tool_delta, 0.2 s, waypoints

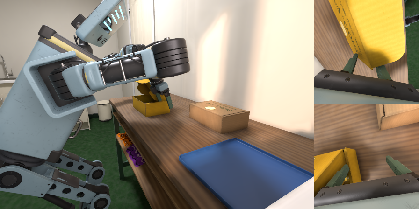R 35 210 809, 29 92 25, 45 10 -89, 110. L -92 135 1050, 9 100 3, -99 8 11, 51. Base. Camera 297, -1 26 96, 100 3 0

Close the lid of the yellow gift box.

R492502520522499510499 L511524500498500486539
